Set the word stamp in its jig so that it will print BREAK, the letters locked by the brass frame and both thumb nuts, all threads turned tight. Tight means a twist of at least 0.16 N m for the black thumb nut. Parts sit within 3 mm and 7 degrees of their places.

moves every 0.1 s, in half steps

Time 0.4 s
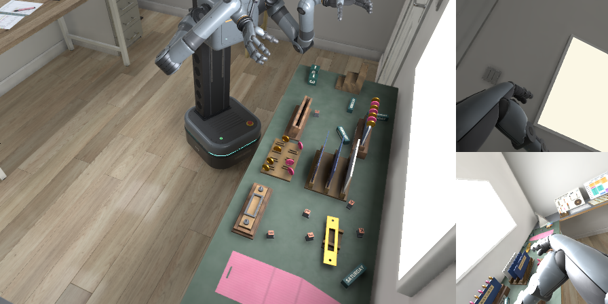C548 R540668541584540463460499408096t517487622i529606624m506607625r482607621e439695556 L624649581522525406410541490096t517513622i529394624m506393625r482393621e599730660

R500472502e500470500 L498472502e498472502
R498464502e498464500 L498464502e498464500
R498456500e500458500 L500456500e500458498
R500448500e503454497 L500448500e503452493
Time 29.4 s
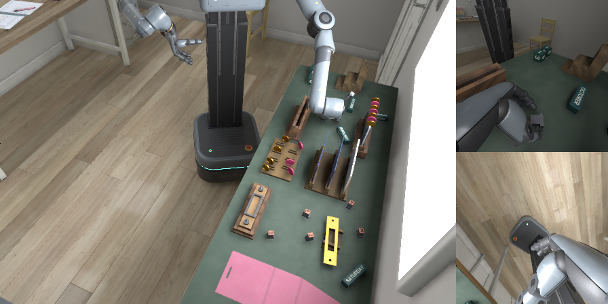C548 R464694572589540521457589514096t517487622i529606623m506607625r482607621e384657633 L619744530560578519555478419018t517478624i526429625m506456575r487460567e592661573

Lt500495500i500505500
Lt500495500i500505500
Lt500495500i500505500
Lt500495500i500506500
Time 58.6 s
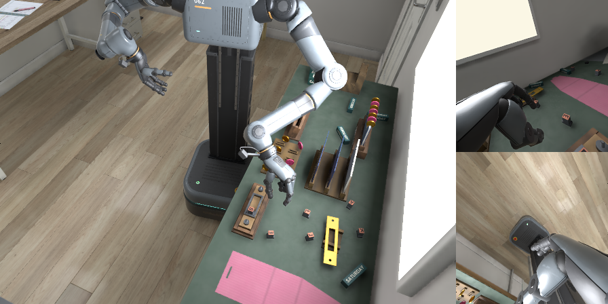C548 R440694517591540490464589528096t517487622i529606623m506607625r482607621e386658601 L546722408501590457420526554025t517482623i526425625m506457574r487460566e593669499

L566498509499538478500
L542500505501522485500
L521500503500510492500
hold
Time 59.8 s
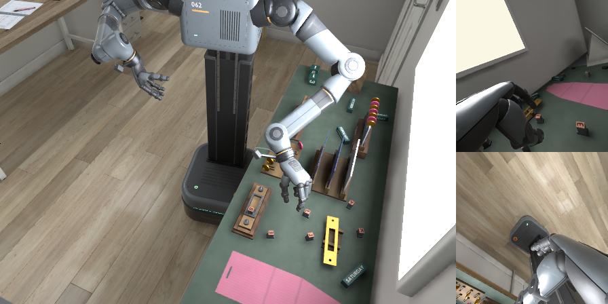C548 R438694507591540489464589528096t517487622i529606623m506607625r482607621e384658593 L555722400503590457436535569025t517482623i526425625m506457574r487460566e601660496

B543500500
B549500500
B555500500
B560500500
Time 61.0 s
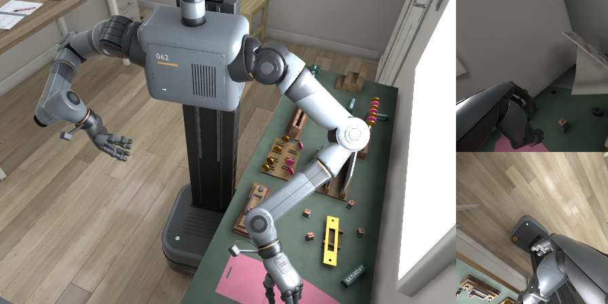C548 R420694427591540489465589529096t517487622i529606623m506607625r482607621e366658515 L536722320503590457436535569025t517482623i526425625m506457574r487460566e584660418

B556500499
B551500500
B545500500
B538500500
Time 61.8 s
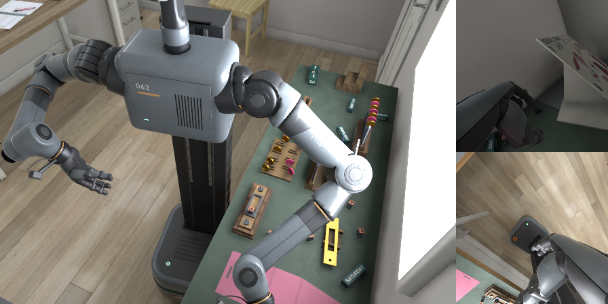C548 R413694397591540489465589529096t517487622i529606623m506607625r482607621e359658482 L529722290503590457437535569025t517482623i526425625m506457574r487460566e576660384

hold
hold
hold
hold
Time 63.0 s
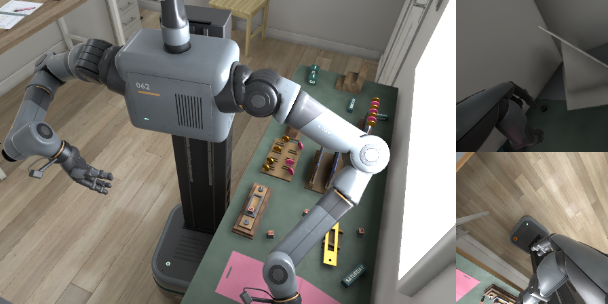C548 R413694398591540489465589528096t517487622i529606623m506607625r482607621e359658482 L544724293504594467462532587025t517482623i526425625m506457574r487460566e584649389

L604520515527560482500e537398526
L591520510535552490500
L567520505541540499500
L548524501533528503500
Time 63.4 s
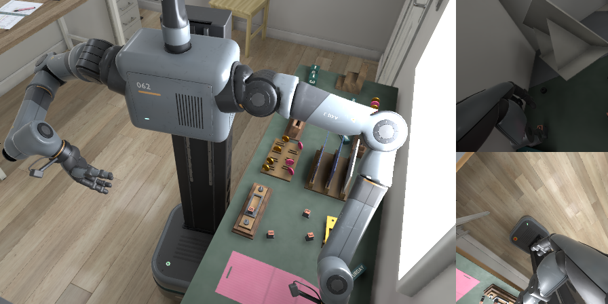C548 R413694398591540489465589528096t517487622i529606623m506607625r482607621e359658482 L562729296502600493497507600025t517483623i526425625m506457574r487460566e589631391

L535528500521520503500
L521530501511512502500
L507526503504504501500
L500516502
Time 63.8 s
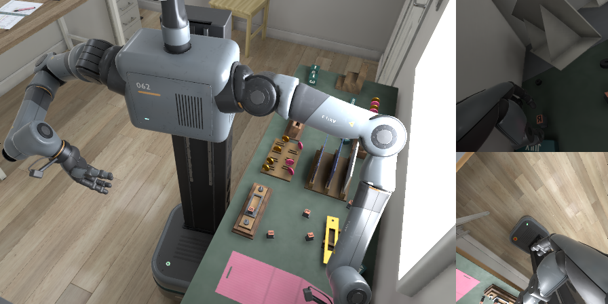C548 R413694398591540489465589528096t517487622i529606623m506607625r482607621e359658482 L566735297500600501504499600025t517483623i526425625m506457574r487460566e587631387

hold
hold
hold
L500510498500498498500t500497500i500502500
L499522494500496498500t500495500i499504500
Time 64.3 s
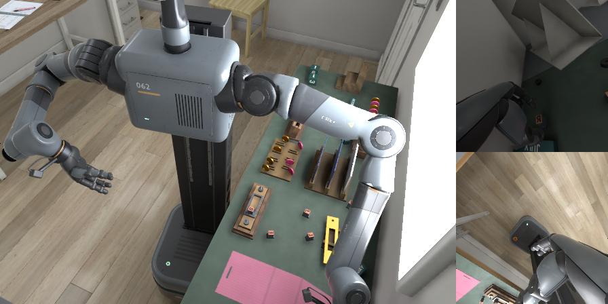C548 R413694398591540489465589528096t517487622i529606623m506607625r482607621e359658482 L566736297500600500504500600024t517482623i526425625m506457574r487460566e587633387

L499524496t500495500
L500520498t500496500i500504500
L500512500t500496500i500504500
L498506500t500496500i500504500
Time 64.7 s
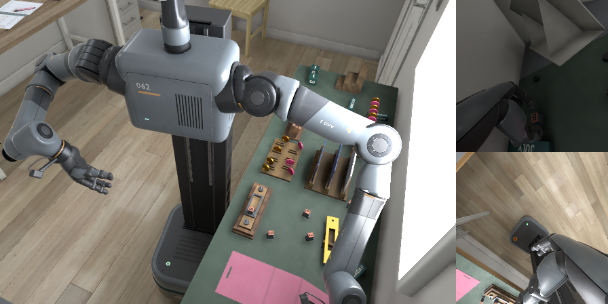C548 R413694398591540489465589528096t517487622i529606623m506607625r482607621e359658482 L566741296501600500503500600016t517477623i526431625m506457574r487460566e586637386

Lt500496500i500504500
Lt500496500i500504500
Lt500496500i500504500
Lt500496500i500504500
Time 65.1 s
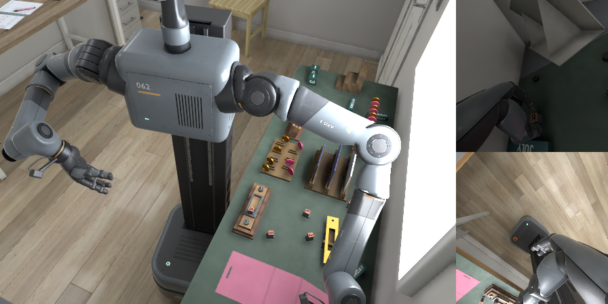C548 R413694398591540489465589528096t517487622i529606623m506607625r482607621e359658482 L566741296501600500503500600009t517472624i525436625m506457574r487460566e586637386

Lt500496500i500504500
Lt500496500i500504500
L500498500t500498500
L500488500t501495498i500505498
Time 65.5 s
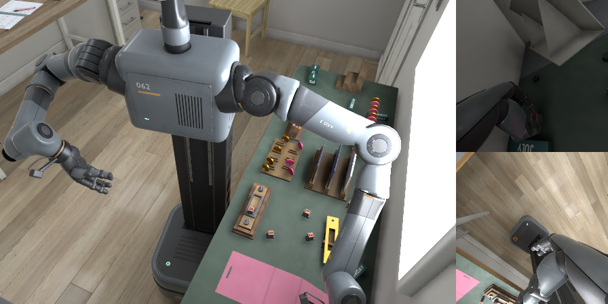C548 R413694398591540489465589528096t517487622i529606623m506607625r482607621e359658482 L566741296501600500502500600005t517469624i525438625m506457574r487460566e586637386

L498476500500504500500t501489497i499510496m500500497r500500498
L490460509500522500500t502485495i499514494r500500497
L479452517498544500500m500500497
L469456526495564497500i499514495m500500497r500500497
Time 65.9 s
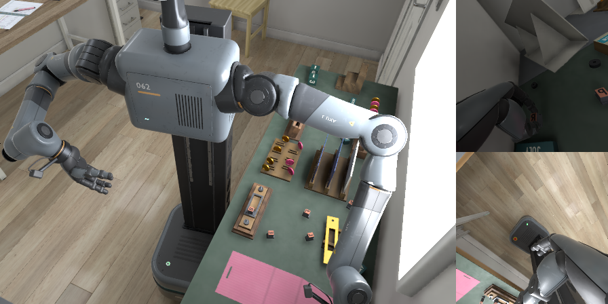C548 R413694398591540489465589528096t517487622i529606623m506607625r482607621e359658482 L563733298501600499519500598002t516467623i525440624m506456571r487460564e587629387

L462464533490576494500t503486496m500500497r500500497
L461472536486580491500m500500497
L461478538483582489500m500500497r500500497
L461480538485582487500
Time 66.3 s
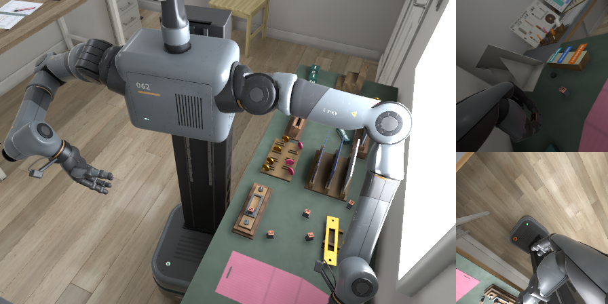C548 R413694398591540489465589528096t517487622i529606623m506607625r482607621e359658482 L555726305505599488571505570002t516467623i525440624m506456568r487460560e588622389

L461482538486582485500m500500497r500499497
L461486538490582482500
L461486538496584482500
L459488538500584484500m500499498r500499499
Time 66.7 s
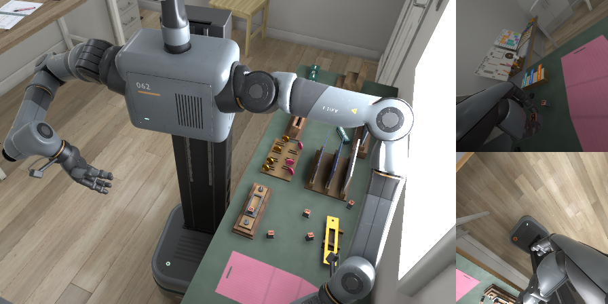C548 R413694398591540489465589528096t517487622i529606623m506607625r482607621e359658482 L546722312506597477599497514002t516467623i525440624m506456565r487459558e587619387

L461490538504582483500
L461490536506582480500
L463490535506584480500
L463490535506582482500
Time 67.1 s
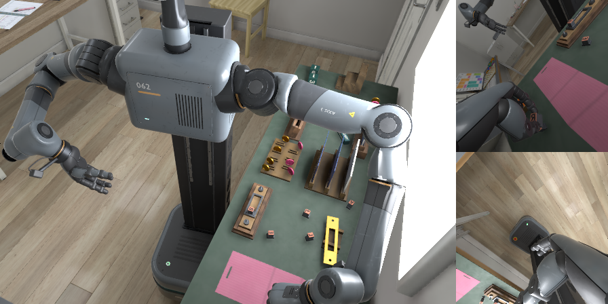C548 R413694398591540489465589528096t517487622i529606623m506607625r482607621e359658482 L538720320504597477587485453003t516467623i525440624m506455563r487458557e584620380

L464490533505574485500
L473494525504556489500
L483496516502536491500
L492498508503516495500
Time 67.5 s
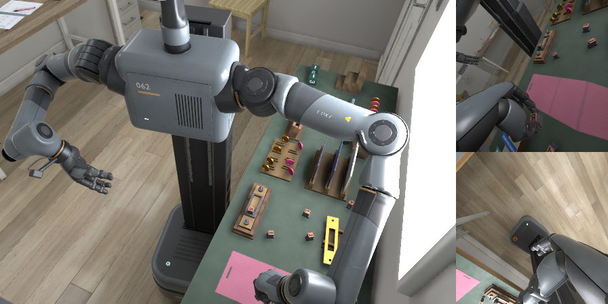C548 R413694398591540489465589528096t517487622i529606623m506607625r482607621e359658482 L532719326503597478558480421003t516467623i525440624m506455563r487458557e580621375

hold
hold
L500500500500500500500 B499500501
Lt505486496r500499499 B493500509
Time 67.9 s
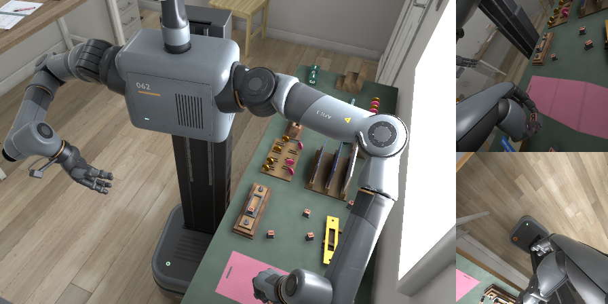C548 R413694398591540489465589529096t517487622i529606623m506607625r482607621e359658482 L532719326503598478556480420003t516467623i525440624m506455563r487458557e580621374

B483500525
B472499543
L506498509 B462498557
R506496507 B456497564
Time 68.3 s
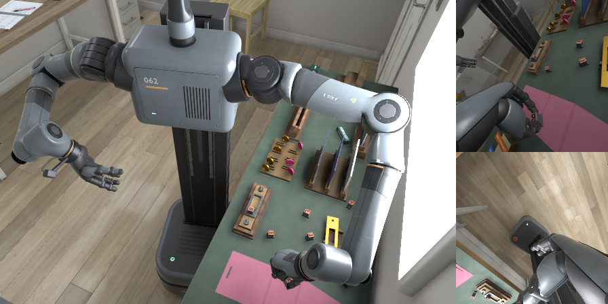C548 R421694402592540500462589525096t517487622i529606623m506607625r482607621e358658481 L548719345506598479565480427003t517467623i525440624m506455563r486457556e590621398

B455497565
L498498502 B457497561
B462498552
B470499540
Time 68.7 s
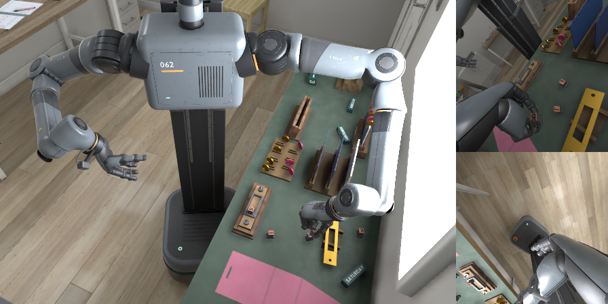C548 R434693413590540517458589516096t517487622i529606623m506607625r482607621e356658477 L569719381510598480578480441003t517467623i525440624m506455563r486457556e600621441

L497500495 B481499525
R499502496
L498502490
hold
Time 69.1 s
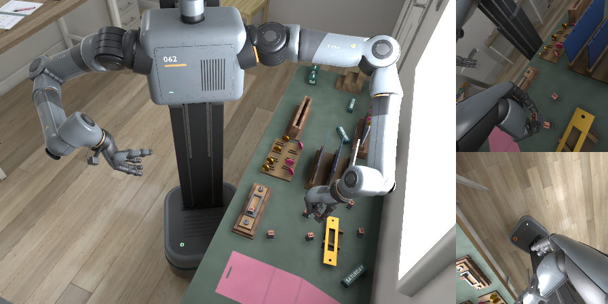C548 R436694417589540521457589514096t517487622i529606623m506607625r482607621e356658477 L572718390510598480580480444003t517467623i525440624m506455563r486457556e601621451

hold
R499498504 Lt502486496
hold
hold
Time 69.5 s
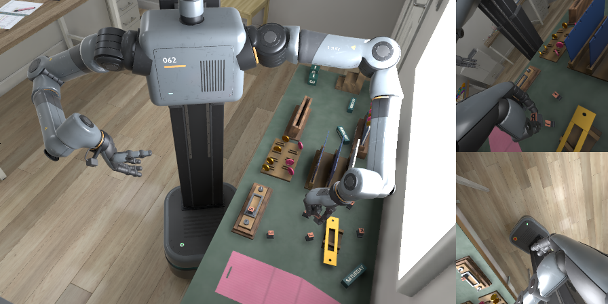C548 R436694416589540521457589515096t517487622i529606623m506607625r482607621e356658477 L572718390511598481580480444003t516467623i525440624m506455563r486457556e601621451

hold
hold
hold
L493498506502512498500
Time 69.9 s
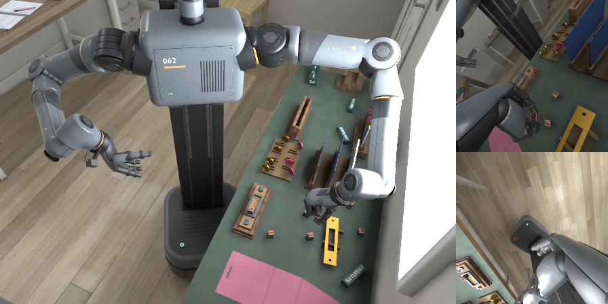C548 R436694416589540521457589515096t517487622i529606623m506607625r482607621e356658477 L572719389511598481580480444003t516467623i525440624m506455563r486457556e601621451

L482498510503530495500
L465500516504552489500
L452500521500570482500
L444500525499580480500
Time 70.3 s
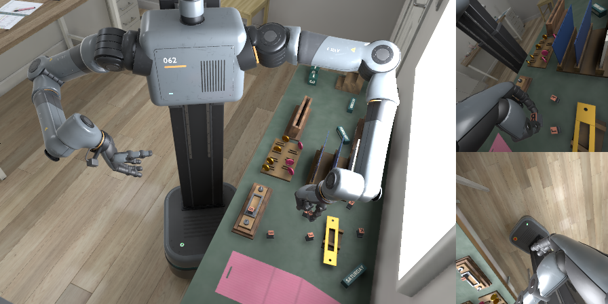C548 R436694416589540521457589515096t517487622i529606623m506607625r482607621e356658477 L565719393511597478553476418003t516467623i525440624m506455563r486457556e599621446

L445500527501584479500
L445500527504586481500
L445500527508586482500e470502439
L444502525510584481500
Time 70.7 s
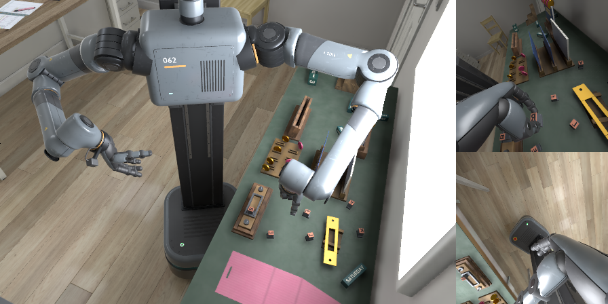C548 R436694416589540521457589515096t517487622i529606623m506607625r482607621e356658477 L553719398508596474488476404003t516467623i525440624m506455563r486457556e594622435

L442502526508584482500
L443504528509586484500
L443504529509586484500
L445506527516584488500
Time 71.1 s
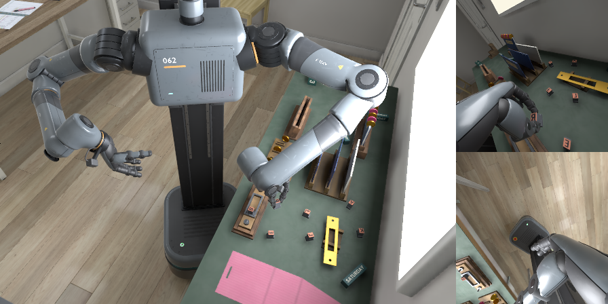C548 R436694416589540521457589515096t517487622i529606623m506607625r482607621e356658477 L540719404504597477428487432003t516467623i525440624m506455563r486457556e585624421

L446508523524582490500
L447512520529580493500
L449518520530574495500e442506454
L463528517520554497500
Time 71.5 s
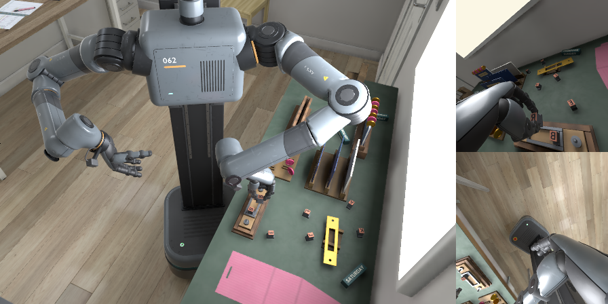C548 R436694416589540521457589515096t517487622i529606623m506607625r482607621e356658477 L528722409501600496401500485003t516467623i525440624m506455563r486457556e572627409

L478538511508532500500
L491536504502516502500
L498526502
L500514500
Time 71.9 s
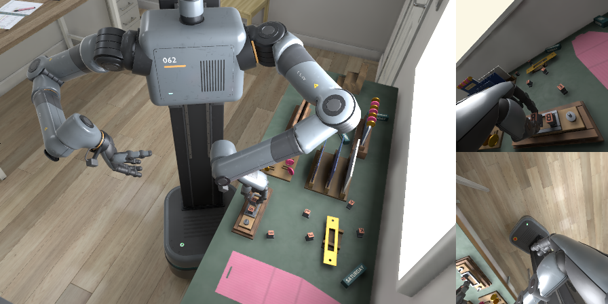C548 R436694416589540521457589515096t517487622i529606623m506607625r482607621e356658477 L525729410501600501400501501003t516467623i525440624m506455563r486457556e567631407

hold
Lt504486496
hold
hold
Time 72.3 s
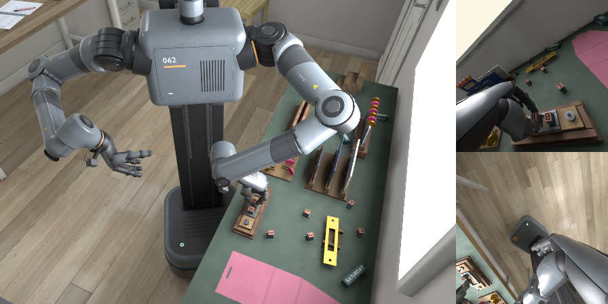C548 R436694416589540521457589515096t517487622i529606623m506607625r482607621e356658477 L525730410500600500400500501003t517467623i525440624m506455563r486457556e567631407

L500502498
L499504494
L498504492500498500500
L498504492
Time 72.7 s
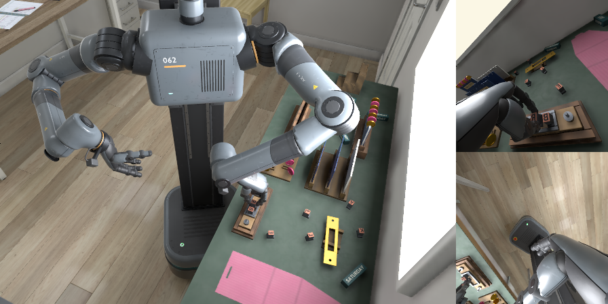C548 R436694416589540521457589515096t517487622i529606623m506607625r482607621e356658477 L525731409500600500400500500003t517467623i525440624m506455563r486457556e566632406

L499504494
L498506498
L498508500
L500508500
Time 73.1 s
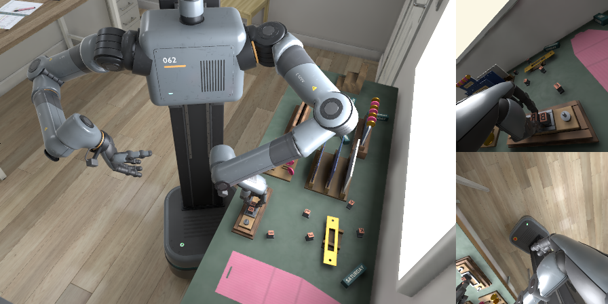C548 R436694416589540521457589515096t517487622i529606623m506607625r482607621e356658477 L525732409500600500400500500003t517467623i525440624m506455563r486457556e566633406

L500508498
L500508498
L500506498
L500504498
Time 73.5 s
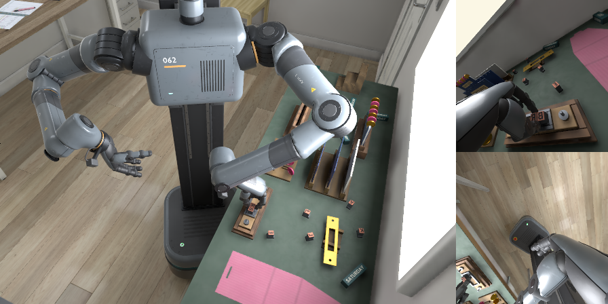C548 R436694416589540521457589515096t517487622i529606623m506607625r482607621e356658477 L525734408500600500400500500003t517467623i525440624m506455563r486457556e565634406

hold
hold
Lt502489497i499511496
Lt501496499i500504499
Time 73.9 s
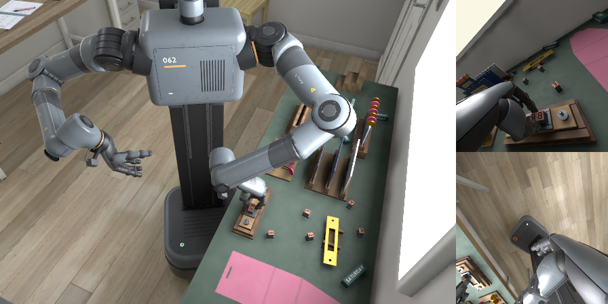C548 R436694416589540521457589515096t517487622i529606623m506607625r482607621e356658477 L525734408500600500400500500003t517468623i525440624m506455563r486457556e565634406

Lt500501500i500499500
Lt500501500i500499500
Lt500502500i500498500
Lt500502500i500498500
Lt501506500i501494500m500500502r500501502
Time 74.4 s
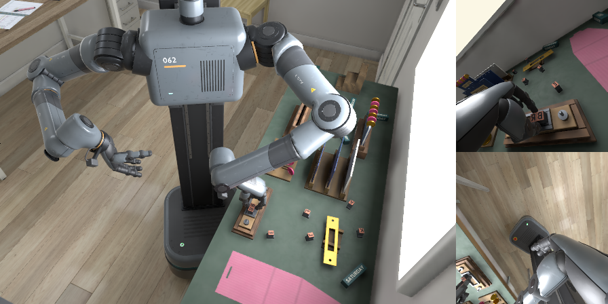C548 R436694416589540521457589515096t517487622i529606623m506607625r482607621e356658477 L525734408500600500400500500007t516470623i525437625m506455563r486457556e565634406

Lt501511500i501489500m500500506r500501505
Lt500511500i501490500m500502507r500503506
Lm500501507r500502506
Li500497500m500500505r500501505
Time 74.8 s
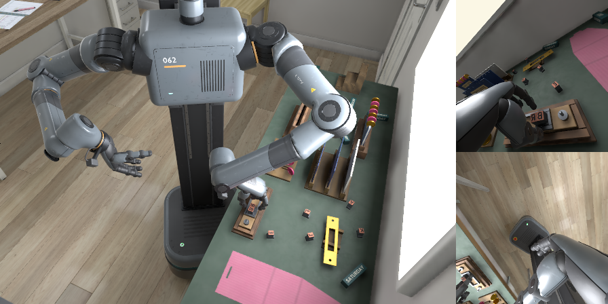C548 R436694416589540521457589515096t517487622i529606623m506607625r482607621e356658477 L525734408500600500400500500023t517481624i526426625m506457571r487460562e565634406

Lt500501500m500499504r500500504
hold
hold
L500498500
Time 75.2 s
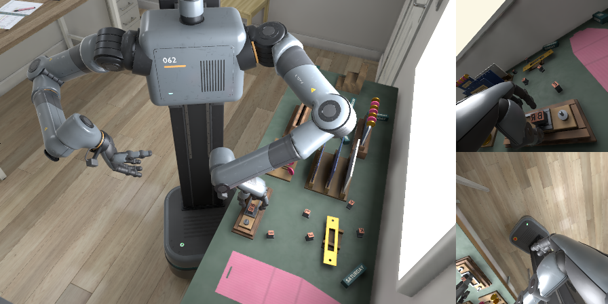C548 R436694416589540521457589515096t517487622i529606623m506607625r482607621e356658477 L525734408500600500400500500025t516482623i526425625m506456574r487460566e565634406

L500488500r500500501
L502474500498496500500
L505464495496478501500
L506462490494454501500
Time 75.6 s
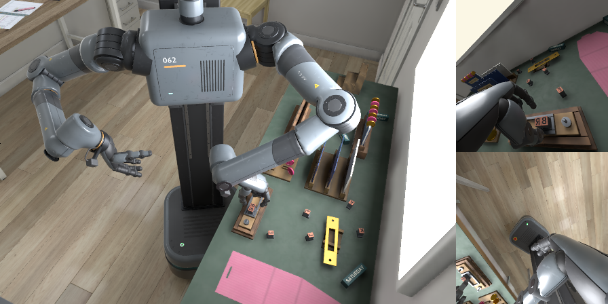C548 R436694416589540521457589515096t517487622i529606623m506607625r482607621e356658477 L525728407500600498401500487025t516482623i526425625m506456574r487460567e567631407

L509472488492432502500
L513486485491418504500
L514494482491414506500
L515498484492414508500
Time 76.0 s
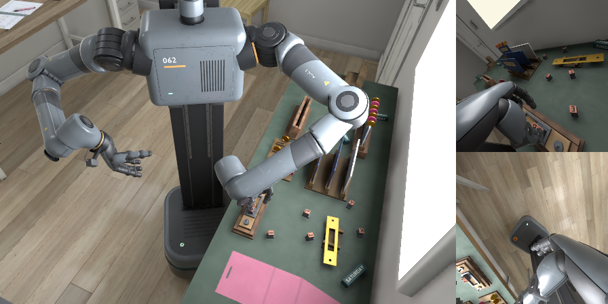C548 R436694416589540521457589515096t517487622i529606623m506607625r482607621e356658477 L528725404501600491427494432025t516482623i526425625m506456574r487460567e575632412

L513498485490414509500
L513498485490414510500
L513500485491414514500
L514502482491414516500
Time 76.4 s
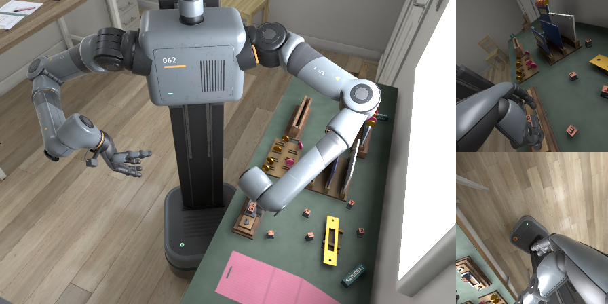C548 R436694416589540521457589515096t517487622i529606623m506607625r482607621e356658477 L531725400501599483486484402025t516482623i526425625m506456574r487460567e584634422

L514504482491414516500
L513504485492414518500e542492558
L513504485492416520500
L512504483490416521500
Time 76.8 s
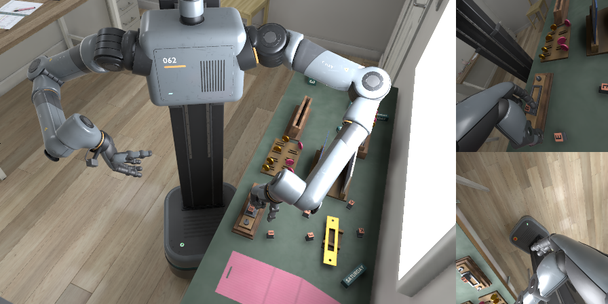C548 R436694416589540521457589515096t517487622i529606623m506607625r482607621e356658477 L533726396501597478551480416025t516482623i526425625m506456574r487460567e594633434

L511506485491416523500
L511508485489416525500
L511510485489416525500
L509510486490418527500
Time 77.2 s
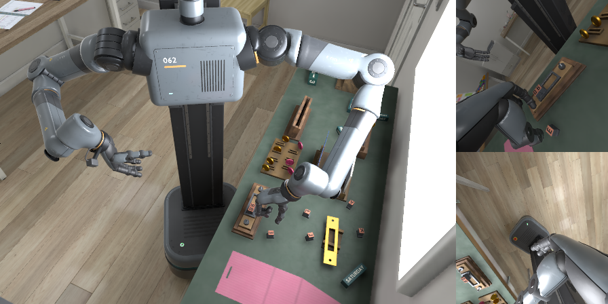C548 R436694416589540521457589515096t517487622i529606623m506607625r482607621e356658477 L536727392501596471594489467025t517482623i526425625m506456574r487460567e600632450

L509512484490418529500
L509514484488420529500
L509522486490428527500
L508530488491440523500
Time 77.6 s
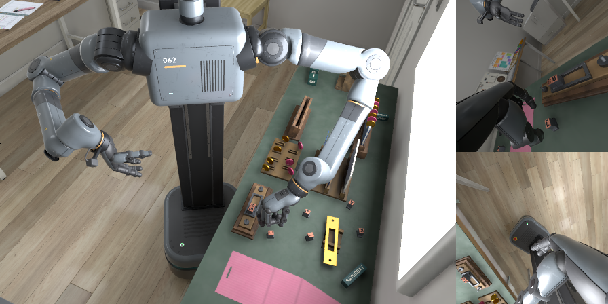C548 R436694416589540521457589515096t517487622i529606623m506607625r482607621e356658477 L538731389500594466597509524025t517482623i526425625m506456574r487460567e602636464

L505530495493464514500
L500526500
L496516501
hold
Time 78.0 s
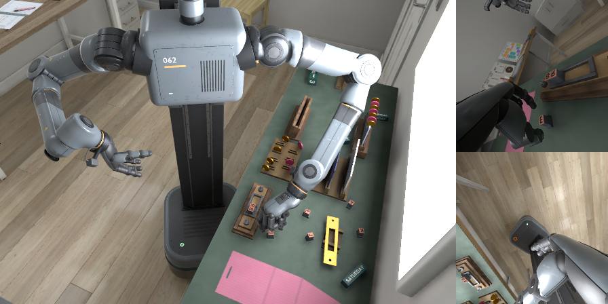C548 R436694416589540521457589515096t517487622i529606623m506607625r482607621e356658477 L538736388500593464593513533025t517482623i526425625m506456574r487460567e601644470

hold
hold
hold
L498500500
